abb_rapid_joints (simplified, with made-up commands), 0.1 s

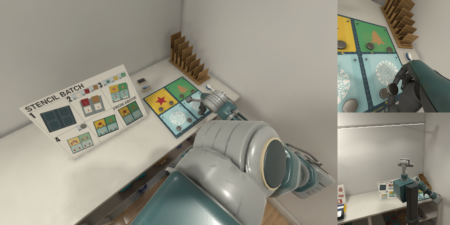R joints -47 30 39 124 18 -67 52, 240 -498 57, 0 0 -100, 55 -84 0, 15, tips 16 23 107, 18 61 108, 6 45 65, -10 43 58, -22 41 52. Torso joints 765. Base. Head -49 57. Camera 95 -58 673, 36 -41 -84, -76 -66 0
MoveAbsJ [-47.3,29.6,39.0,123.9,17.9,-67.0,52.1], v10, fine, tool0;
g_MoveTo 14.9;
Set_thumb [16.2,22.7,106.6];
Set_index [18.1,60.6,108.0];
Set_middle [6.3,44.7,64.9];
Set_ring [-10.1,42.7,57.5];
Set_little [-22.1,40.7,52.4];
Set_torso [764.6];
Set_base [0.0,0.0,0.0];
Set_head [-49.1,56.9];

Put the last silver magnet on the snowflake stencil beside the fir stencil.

MoveAbsJ [-44.6,30.5,42.4,116.6,17.2,-68.4,55.7], v400, fine, tool0;
g_MoveTo 0.0;
Set_thumb [16.2,23.7,105.8];
Set_index [19.1,56.6,106.4];
Set_middle [6.3,44.7,64.8];
Set_ring [-10.2,42.8,57.4];
Set_little [-21.8,40.7,52.3];
Set_torso [765.6];
Set_base [0.0,0.2,0.0];
